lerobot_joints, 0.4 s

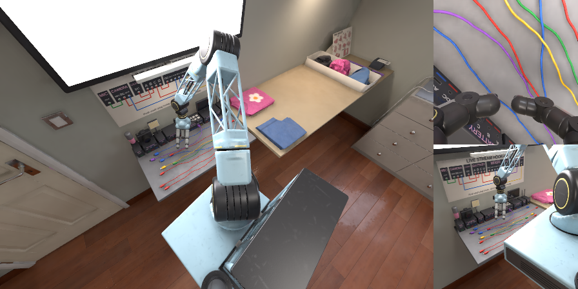R joints 43 56 28 102 -37 35 -124, 662 -220 93, -4 8 -100, -65 75 9, 12, tips 0 -19 157, 30 124 158, 0 17 160, -30 125 157. Torso joints 632. Base. Camera -9 150 994, 41 -42 -81, -72 -69 0
{"j1.pos": 42.6, "j2.pos": 56.4, "j3.pos": 28.2, "j4.pos": 102.2, "j5.pos": -36.9, "j6.pos": 35.1, "j7.pos": -123.8, "grip.pos": 8, "thumb_x.pos": 0.0, "thumb_y.pos": -18.8, "thumb_z.pos": 157.5, "index_x.pos": 30.3, "index_y.pos": 123.6, "index_z.pos": 158.0, "middle_x.pos": 0.0, "middle_y.pos": 16.7, "middle_z.pos": 160.2, "ring_x.pos": -30.3, "ring_y.pos": 124.5, "ring_z.pos": 156.9, "t1.pos": 632.1, "forward.pos": 0.0, "left.pos": 0.0, "turn_left.pos": 0.0}

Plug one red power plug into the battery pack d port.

{"j1.pos": 37.6, "j2.pos": 56.8, "j3.pos": 32.0, "j4.pos": 105.2, "j5.pos": -45.4, "j6.pos": 37.7, "j7.pos": -137.0, "grip.pos": 8, "thumb_x.pos": 0.0, "thumb_y.pos": -19.1, "thumb_z.pos": 157.6, "index_x.pos": 30.3, "index_y.pos": 124.5, "index_z.pos": 157.3, "middle_x.pos": 0.0, "middle_y.pos": 17.3, "middle_z.pos": 160.2, "ring_x.pos": -30.3, "ring_y.pos": 124.8, "ring_z.pos": 156.7, "t1.pos": 632.1, "forward.pos": 0.0, "left.pos": 0.0, "turn_left.pos": 0.0}
